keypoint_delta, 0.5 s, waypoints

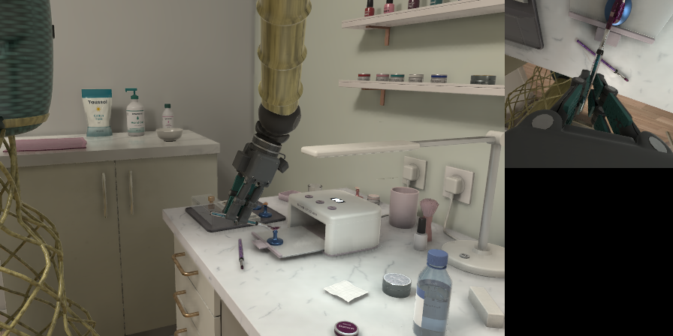R -30 295 891, -38 93 2, 35 16 -92, 9. Camera 394, 0 22 98, 100 -1 0

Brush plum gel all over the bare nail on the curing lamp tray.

R495499498503502491496499508
